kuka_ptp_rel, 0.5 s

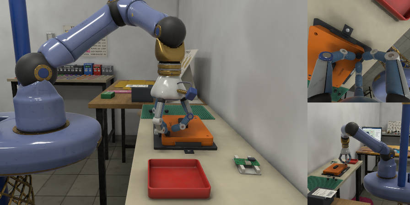R joints -44 53 -84 116 58 71 115, 443 -107 844, 0 0 -100, -100 0 0, 20, tips 0 -18 133, 15 9 132, -16 9 133. Torso joints 427. Base. Camera 398 -673 1047, 1 98 -22, 100 -1 1

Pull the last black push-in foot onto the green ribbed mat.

PTP_REL {A1 0.65, A2 0.55, A3 1.44, A4 0.69, A5 1.17, A6 -1.29, A7 -0.76}
GRIP(16.9)
SET_thumb({thumb_x 0.0, thumb_y 1.9, thumb_z -0.1})
SET_index({index_x -1.9, index_y -2.0, index_z -0.1})
SET_middle({middle_x 3.1, middle_y -0.5, middle_z -0.1})
